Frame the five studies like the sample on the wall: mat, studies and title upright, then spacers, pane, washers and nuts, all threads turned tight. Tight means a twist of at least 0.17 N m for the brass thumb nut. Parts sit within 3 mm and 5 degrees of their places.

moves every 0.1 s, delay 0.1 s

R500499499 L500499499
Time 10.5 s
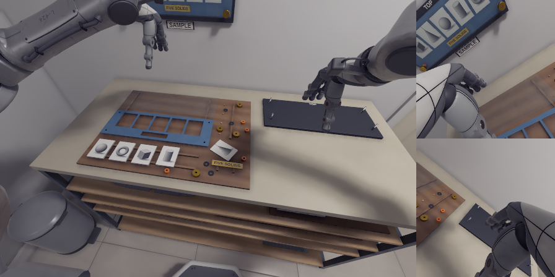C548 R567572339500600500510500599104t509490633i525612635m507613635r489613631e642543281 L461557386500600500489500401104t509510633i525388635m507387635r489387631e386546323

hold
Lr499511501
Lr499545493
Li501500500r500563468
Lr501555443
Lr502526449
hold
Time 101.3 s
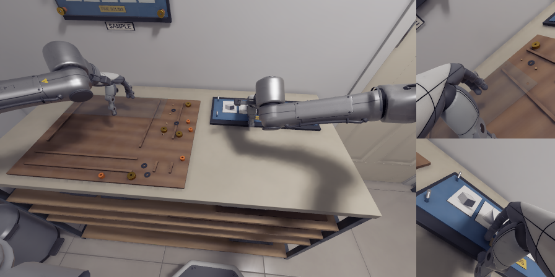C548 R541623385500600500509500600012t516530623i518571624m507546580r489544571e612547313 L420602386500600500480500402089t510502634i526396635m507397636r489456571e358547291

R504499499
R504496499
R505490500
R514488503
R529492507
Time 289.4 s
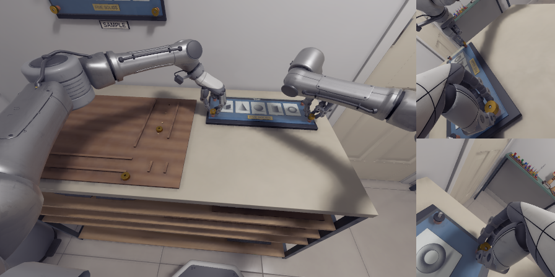C548 R599614385500600499600500501013t516537633i525562634m506570635r489547560e618558307 L503615393501600500401501513013t516465634i526431636m507439634r489454560e418552337

Rt500499500i501500500m500500499 Lt500500499i500499500m500499500
Ri500501500m499500500 Lt500501500
Rt500499500m500500499 Li500499500m500498500
Ri500501500m500500499 Lt500501500
Rt500498500i500503500m500502500 Lt500502500i500497500m500496500
Rt499496500i500504499m500504500 Lt499506500i499494499m500489500r500501503
Ri500504499 Li499496499m500487501r500502506
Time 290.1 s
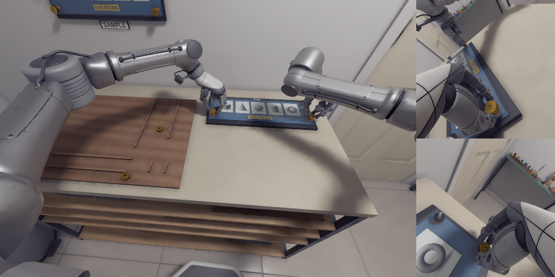C548 R599614385500600499600500501019t516534633i526565634m507573635r489547560e618558307 L503614393500600500401500513019t516467634i526428637m507437634r489454560e418552338

Rt500498500i500502500m500501500 Lt499503500i499499499m500492501r500502508
Rt500497500i500504501r500498504 Lt500501500i500501500r500502507
Rt499496500i500506501m500501500r500499506e498495502 Lt500503500i500499500m500499500r500501505
R500497499t499495501i500506501m500501500r500499506 L499496498
R500489499r500499506e498486503 L499489498i500499500
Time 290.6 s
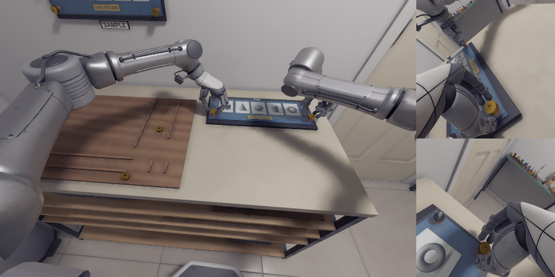C548 R599614385500600499600500501028t515529633i526572634m507576635r489545564e618557307 L503614393500600500401500513031t515473634i525425636m507425635r489457570e418552338

R500482499r500498505e498479503 L499483499r500500501
R499478499e498474503 L499480499m500499501e503496501
R499481499e498476503 L499482499e504492502
R500487499i500501500r500500501e498487502 L500488499
Re498496502 Le505495502
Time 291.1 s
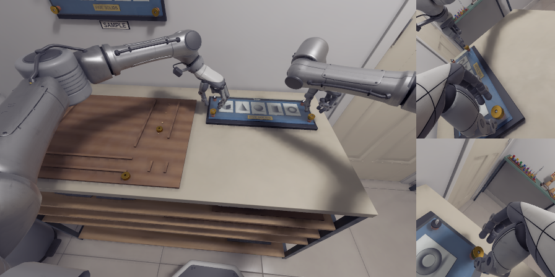C548 R599607385500600500600500501034t514525634i526575635m507577635r489543571e618546308 L503607393500600500401500513035t514475634i525424636m507424636r489457571e417548338

hold
hold
hold
hold
hold
R499500499
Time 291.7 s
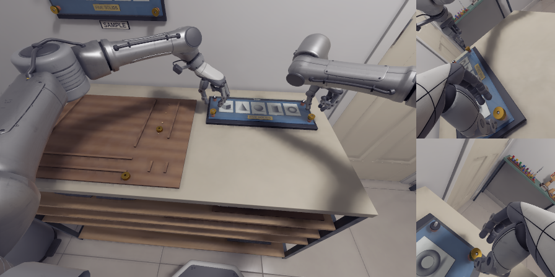C548 R600605385500600499600500501035t514525634i526576635m507577635r489543571e618545308 L504606393500600500401500513035t514475634i525424636m507423636r489457571e417547338

hold
hold
hold
B499503500
B497513500
B494526499
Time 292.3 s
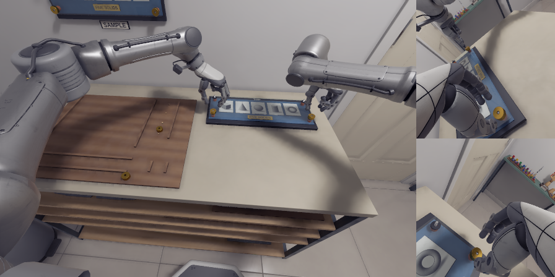C548 R599606385500600499600500501035t514525634i526576635m507577635r489543571e618545308 L503606393500600500401500513035t514475634i525424636m507423636r489457571e417547338

B491539499
B488550499
B486557499
B485560498
B486559499
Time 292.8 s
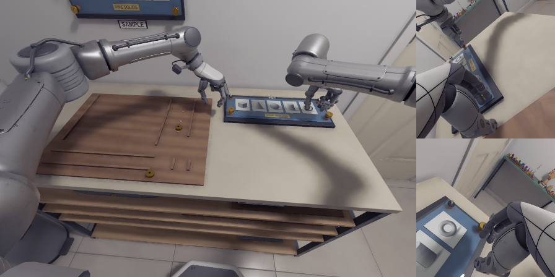C548 R599605385500600499600500501035t514525634i526576635m507577635r489543571e618545308 L503606393500600500401500513035t514475634i525424636m507423636r489457571e417547338

B487556499
B489548499
B491538499
B494525500
B497511500
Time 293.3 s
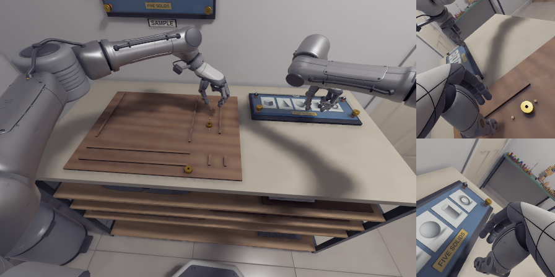C548 R600605385500600499600500501035t514525634i526576635m507577635r489543571e620545308 L504606393501600500401501513035t514475634i525424636m507423636r489457571e419547338

L503499499
R503501499500500501500
hold
hold
hold
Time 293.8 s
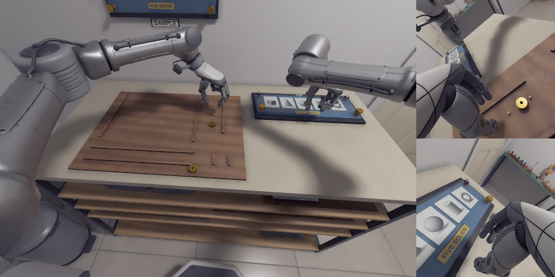C548 R599606385499600499600501501035t514525634i526576635m507577635r489543571e618545308 L503606393500600500401500513035t514475634i525424636m507423636r489457571e417547338

hold
hold
L498499492
L495499483500499500500
L492499470
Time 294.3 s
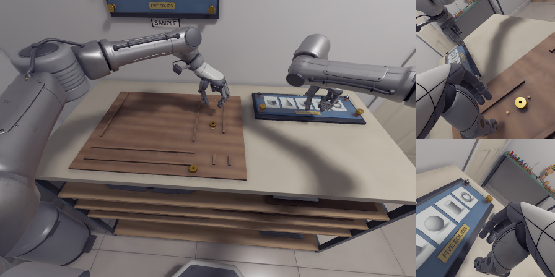C548 R599606385500600499600500501035t514525634i526576635m507577635r489543571e618545308 L503606392500600500401500513035t514475634i525424636m507423636r489457571e416547337

L489499460500499500500
L487499453500498500500e467490487
L487499450500498500500
L487499449499498500500
L487499450499498500500
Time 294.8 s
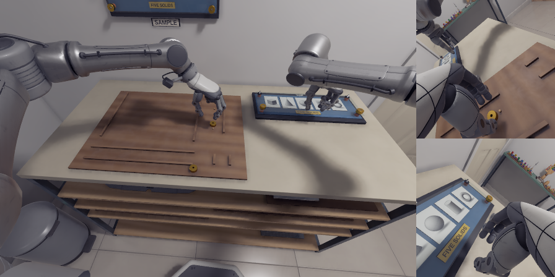C548 R599605385500600499600500501035t514525634i526576635m507577635r489543571e619545308 L498605371500600501401500510035t514475634i525424636m507423636r489457571e400541331

L486500450499498500500
L487500450499498500500e476492484
L487500450499498500500
L488500450500498500500
L488506452
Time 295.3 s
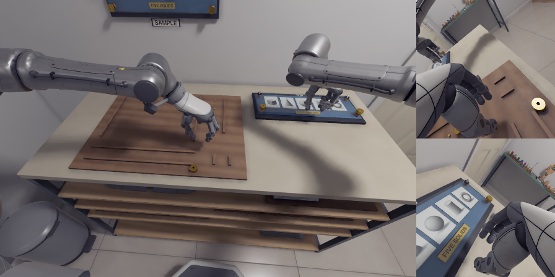C548 R599605385500600499600500501035t514525634i526576635m507577635r489543571e618545308 L492605345500600501400500506035t514475634i525424636m507423636r489457571e385537322

L489511458499499500500
L493514473499499500500
L497514487
L500509496
hold
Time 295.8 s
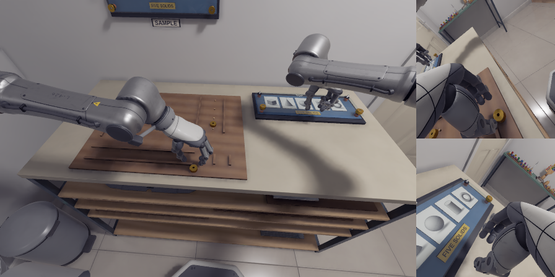C548 R599605385500600499600500501035t514525634i526576635m507577635r489543571e619545308 L487611328500600500400500504035t514475634i525424636m507423636r489457571e378542316

hold
hold
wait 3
L501500499
hold
hold
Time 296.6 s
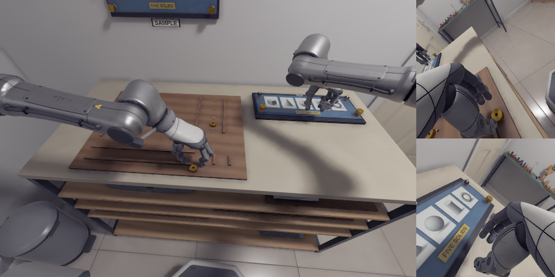C548 R599605385500600499600500501035t514525634i526576635m507577635r489543571e618545308 L487612328500600500400500504035t514475634i525424636m507423636r489457571e378543316

hold
L499505499
L498512498500500501500
L498517498
L499517499t500499501i500502500m500503500
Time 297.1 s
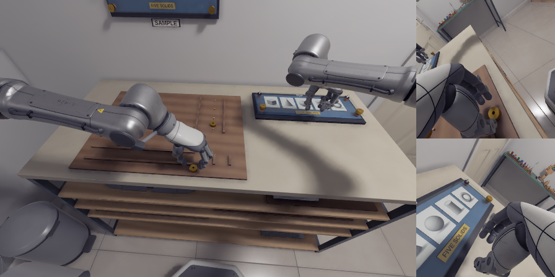C548 R599605385500600499600500501035t514525634i526576635m507577635r489543571e618545308 L487615328499600500400499504035t514475634i525424636m507423636r489457571e378545317

L500513499t501496501i500506500m500506500
L500507499t501492501i500509500m500509500
Lt501494500i500506500m500506500
Lt501494500i500506500m500506500
Lt501496499i500502499m500502499
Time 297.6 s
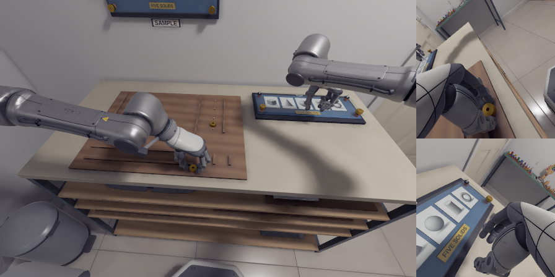C548 R599605385500600499600500501035t514525634i526576635m507577635r489543571e618545308 L487620328499600500400499504023t515471635i525432636m507432636r489457571e378549317

Lt501491498i500504499m500503499r500500499
Lt501487497i499505499m500504498r500500497
Lt502485496i499505499m500505498
R499499499 L501499499t501486496r500500497
R496499499500497500500 L501492499t501486496i499506498m500506498r500500497
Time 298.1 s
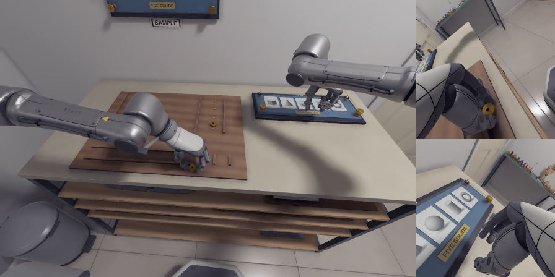C548 R599605385500600499600500501035t514525634i526576635m507577635r489543571e618545308 L487620328499600500400499504018t516468635i525434636m507434635r489457569e378549317

R491499498500494500500e498492501 L500482499500499500500t501488497r500500497
R483498497500489500500e497487501 L495469503500495500500t501488497r500499497e494476495
R476497497500485500500e498491502 L488461508500491500500t501488497i499507498r500499497e490469488
R472498497500482500500e498497502 L482469513500486500500t501488497r500499497e484477483
R471500497500481500500e498499502 L478484516500483500500t501488497r500499497e483490481
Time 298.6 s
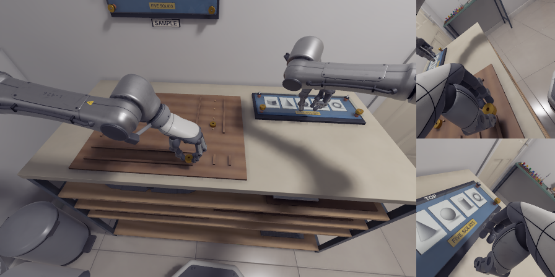C548 R591606385500600499598500519035t514525634i526576635m507577635r489543571e618541308 L484607330499600500400499495017t516467634i526434636m507434635r489456564e375540314

R470500497501481500500 L475494518500481500500t501488497e482497480
R471499497500482501500 L475496519500481500500t501488497r500499498e483499481
R471499497500482501500 L476497518501481500500t501488497r500499499e486500483
R471499497500481500500 L476497518501480500500t501488497r500498499
R472500497500481500500 L475497518500480500500t501488497
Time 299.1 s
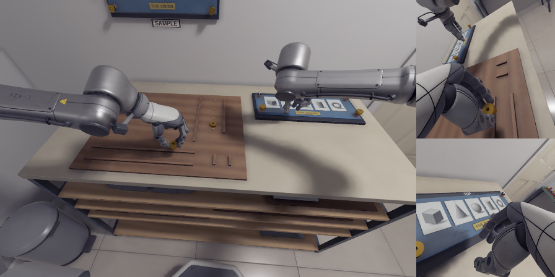C548 R575606383500600499586500552035t514525634i526576635m507577635r489543571e618540309 L471604340500600500408500461017t516467634i526434636m507434635r489454561e366537303

R472500497500481501500 L475497518500481501500t501488497
R472499497500481501500 L476497518500481501500t501488497
R472499497501481501500e496508503 L477497518501481500500t500488497
R471499497501482501500 L476497518501481500500t500488497
R471500497500482501500 L476497518500481500500t500488497
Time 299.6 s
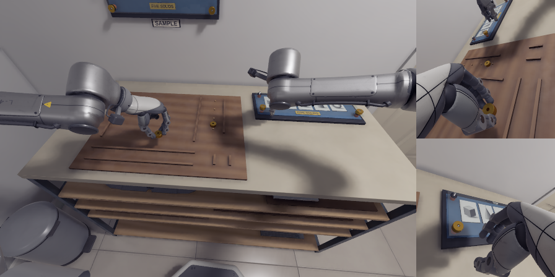C548 R560606382500600500562500578035t514525634i526576635m507577635r489543571e616541310 L457603351500600499428500431017t516467634i526434635m507434635r489453560e361537295

R471499497500481500500 L476497518500481501500t500487497
R472499497500481500500 L476497518501481501500t500487497
R472499497500481501500 L476497518501481501500t500487497
R472499497500482501500e495500504 L476496518500481500500t500488497
R472499497500482501500e493500505 L477496518500481500500t500488497i499506498m499505498
